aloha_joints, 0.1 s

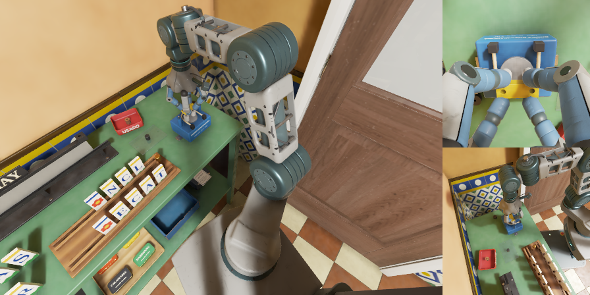R joints 56 -66 17 91 0 73 -52, 540 -67 115, -1 0 -100, 47 88 -1, 28, tips 0 -22 157, 24 0 157, 0 24 157, -26 0 157. Torso joints 514. Base. Camera 2 125 636, 50 -31 -81, -52 -85 0
[0.973, -1.155, 0.290, 1.581, 0.007, 1.275, -0.910, 0.17, 0.000, -0.022, 0.157, 0.024, 0.000, 0.157, 0.000, 0.024, 0.157, -0.026, 0.000, 0.157, 0.514, 0.000, 0.000, 0.000]

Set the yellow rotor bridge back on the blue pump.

[0.976, -1.156, 0.292, 1.588, 0.003, 1.266, -0.910, 0.08, 0.000, -0.012, 0.152, 0.008, 0.000, 0.150, 0.000, 0.007, 0.149, -0.009, 0.000, 0.150, 0.514, 0.000, 0.000, 0.000]
